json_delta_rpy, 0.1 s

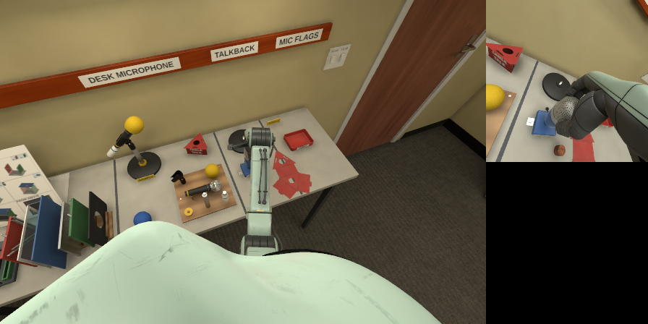R 507 453 144, -1 0 -100, 68 73 0, 47, tips 19 22 149, 31 89 150, 8 88 150, -14 51 68. Base. Head 46 55. Camera 79 52 915, 39 41 -82, 72 -69 0

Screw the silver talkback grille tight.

{"arm": {"rotation": {"roll": 0.0, "pitch": -0.1, "yaw": -7.1}, "grip": 0.28}}
